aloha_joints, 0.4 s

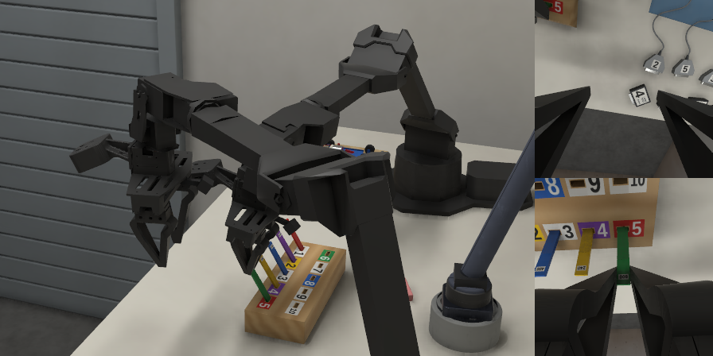R joints 67 42 51 -11 85 77, 314 20 93, 18 -5 -98, 16 99 -2, 11. L joints 44 21 67 -1 94 44, 391 158 191, -1 5 -100, 1 100 5, 66. Camera 99 1111 744, 15 -89 -42, -99 -17 0
[0.767, 0.367, 1.177, -0.025, 1.639, 0.759, 1.00, 1.161, 0.734, 0.896, -0.186, 1.483, 1.338, 0.17]

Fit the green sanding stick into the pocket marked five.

[0.767, 0.367, 1.177, -0.025, 1.639, 0.759, 1.00, 1.173, 0.735, 0.928, -0.194, 1.454, 1.361, 0.01]
